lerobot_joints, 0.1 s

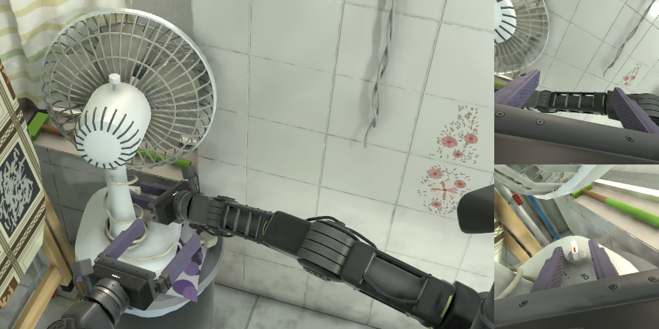R joints -38 84 -46 62 163 21 54, 837 68 477, 87 31 -38, 27 -95 -16, 38. L joints 97 4 70 114 66 79 73, 486 192 789, 41 -91 -7, -88 -41 25, 110. Torso joints 137. Camera -283 593 1928, 54 -40 -74, -58 -81 2
{"right_j1.pos": -37.8, "right_j2.pos": 83.9, "right_j3.pos": -46.1, "right_j4.pos": 62.0, "right_j5.pos": 162.7, "right_j6.pos": 20.8, "right_j7.pos": 53.8, "right_grip.pos": 35, "left_j1.pos": 96.5, "left_j2.pos": 4.2, "left_j3.pos": 70.1, "left_j4.pos": 113.9, "left_j5.pos": 66.0, "left_j6.pos": 79.4, "left_j7.pos": 72.6, "left_grip.pos": 100, "t1.pos": 136.7}

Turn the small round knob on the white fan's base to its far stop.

{"right_j1.pos": -38.8, "right_j2.pos": 86.8, "right_j3.pos": -49.4, "right_j4.pos": 59.2, "right_j5.pos": 163.8, "right_j6.pos": 18.1, "right_j7.pos": 59.0, "right_grip.pos": 35, "left_j1.pos": 96.5, "left_j2.pos": 4.3, "left_j3.pos": 70.1, "left_j4.pos": 113.9, "left_j5.pos": 65.9, "left_j6.pos": 79.3, "left_j7.pos": 72.6, "left_grip.pos": 100, "t1.pos": 136.8}
